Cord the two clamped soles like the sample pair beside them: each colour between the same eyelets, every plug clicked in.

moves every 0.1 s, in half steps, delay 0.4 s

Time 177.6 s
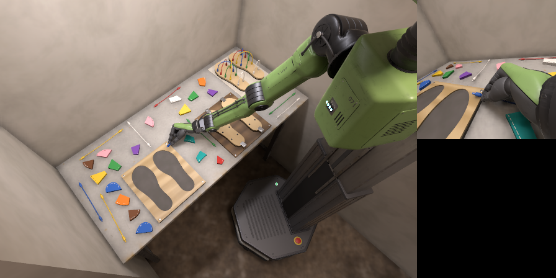C560 R463774399446567449426491567000t515541626i517554626m507545563r490544555e553689401

R500500500m500499504
Rt500498500
Ri500500501m499501502
hold
hold
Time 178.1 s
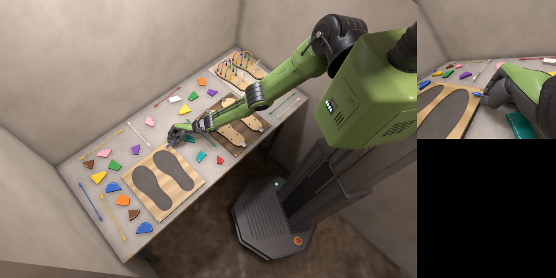C560 R463774399446567449426491567007t515530624i515563625m507543572r490541565e553689400

hold
hold
hold
Ri499499499
R500500496
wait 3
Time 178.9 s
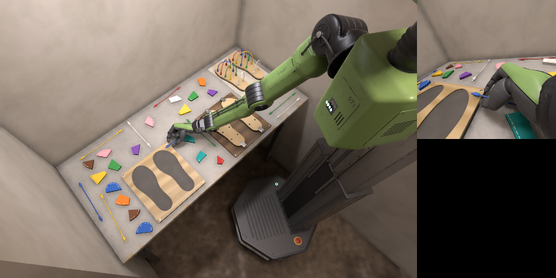C560 R463774399446567449426491567009t515529625i515564626m506543574r490540566e553689401

R503500495
R504496491498498499500
R511490496i500500501
R516482503
R518480508500498500500
R515482505
